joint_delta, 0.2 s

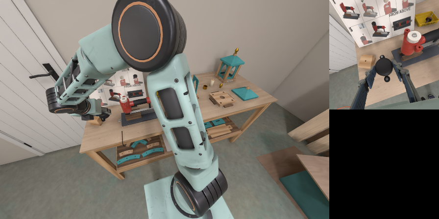R joints -16 25 40 108 -63 50 -82, 490 323 162, 56 -5 -82, -10 -99 -1, 57. Torso joints 282. Base. Camera -3 111 619, 66 -20 -72, -30 -96 0

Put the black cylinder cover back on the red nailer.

R569428532496583497374488 B500500500
